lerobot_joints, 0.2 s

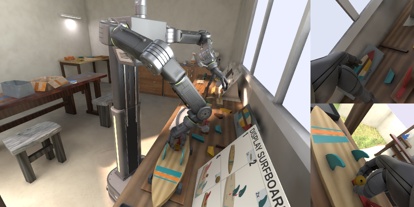R joints 79 6 -138 65 -72 77 8, 442 -146 66, 1 0 -100, -67 -74 -1, 19, tips 13 22 104, 20 53 105, 6 55 105, -8 34 48, -18 34 44. L joints 94 73 -117 134 36 -60 80, 433 254 260, -1 0 -100, -100 -2 1, 81, tips 13 10 103, 18 -89 104, 3 -90 105, -11 -90 102, -24 -88 86. Torso joints 900. Base. Camera 737 -643 517, -61 69 -39, 75 66 2
{"right_j1.pos": 78.9, "right_j2.pos": 5.7, "right_j3.pos": -137.6, "right_j4.pos": 65.2, "right_j5.pos": -71.8, "right_j6.pos": 77.5, "right_j7.pos": 7.8, "right_grip.pos": 24, "right_thumb_x.pos": 13.0, "right_thumb_y.pos": 22.3, "right_thumb_z.pos": 104.4, "right_index_x.pos": 20.4, "right_index_y.pos": 53.2, "right_index_z.pos": 104.7, "right_middle_x.pos": 5.9, "right_middle_y.pos": 54.8, "right_middle_z.pos": 105.3, "right_ring_x.pos": -8.0, "right_ring_y.pos": 33.9, "right_ring_z.pos": 48.1, "right_little_x.pos": -17.9, "right_little_y.pos": 33.5, "right_little_z.pos": 43.8, "left_j1.pos": 93.8, "left_j2.pos": 73.4, "left_j3.pos": -117.2, "left_j4.pos": 134.1, "left_j5.pos": 35.7, "left_j6.pos": -60.5, "left_j7.pos": 79.7, "left_grip.pos": 100, "left_thumb_x.pos": 12.7, "left_thumb_y.pos": 10.4, "left_thumb_z.pos": 103.3, "left_index_x.pos": 17.7, "left_index_y.pos": -89.0, "left_index_z.pos": 104.3, "left_middle_x.pos": 3.3, "left_middle_y.pos": -89.5, "left_middle_z.pos": 105.2, "left_ring_x.pos": -10.5, "left_ring_y.pos": -90.1, "left_ring_z.pos": 102.1, "left_little_x.pos": -23.6, "left_little_y.pos": -87.9, "left_little_z.pos": 85.7, "t1.pos": 899.9, "forward.pos": 0.0, "left.pos": 0.0, "turn_left.pos": 0.0}

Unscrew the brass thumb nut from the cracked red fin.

{"right_j1.pos": 83.1, "right_j2.pos": 3.4, "right_j3.pos": -143.4, "right_j4.pos": 79.2, "right_j5.pos": -90.8, "right_j6.pos": 72.6, "right_j7.pos": -3.3, "right_grip.pos": 5, "right_thumb_x.pos": 13.1, "right_thumb_y.pos": 41.2, "right_thumb_z.pos": 98.4, "right_index_x.pos": 19.1, "right_index_y.pos": 46.5, "right_index_z.pos": 102.7, "right_middle_x.pos": 5.3, "right_middle_y.pos": 44.8, "right_middle_z.pos": 101.4, "right_ring_x.pos": -8.1, "right_ring_y.pos": 33.6, "right_ring_z.pos": 48.7, "right_little_x.pos": -17.6, "right_little_y.pos": 33.6, "right_little_z.pos": 43.8, "left_j1.pos": 93.8, "left_j2.pos": 73.3, "left_j3.pos": -117.2, "left_j4.pos": 134.1, "left_j5.pos": 35.7, "left_j6.pos": -60.5, "left_j7.pos": 79.7, "left_grip.pos": 100, "left_thumb_x.pos": 12.7, "left_thumb_y.pos": 10.4, "left_thumb_z.pos": 103.3, "left_index_x.pos": 17.7, "left_index_y.pos": -89.0, "left_index_z.pos": 104.3, "left_middle_x.pos": 3.3, "left_middle_y.pos": -89.5, "left_middle_z.pos": 105.2, "left_ring_x.pos": -10.5, "left_ring_y.pos": -90.1, "left_ring_z.pos": 102.1, "left_little_x.pos": -23.6, "left_little_y.pos": -87.9, "left_little_z.pos": 85.7, "t1.pos": 899.8, "forward.pos": -0.2, "left.pos": -0.1, "turn_left.pos": 0.0}
